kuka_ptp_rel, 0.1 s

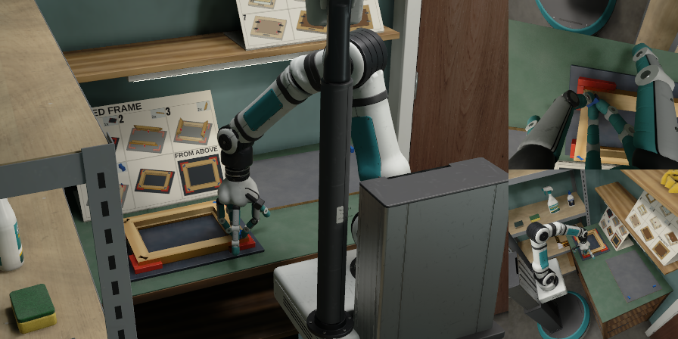R joints -29 9 125 1 47 -18, 418 202 47, -2 0 -100, 69 73 -1, 7, tips 0 -11 147, 90 -30 145, 7 10 147, -7 9 147, -100 -33 140. Torso joints 600. Base. Camera -1056 694 976, 84 -31 -44, -35 -94 -2

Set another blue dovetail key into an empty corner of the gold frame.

GRIP(9.1)
SET_thumb({thumb_x 0.0, thumb_y -1.3, thumb_z -0.6})
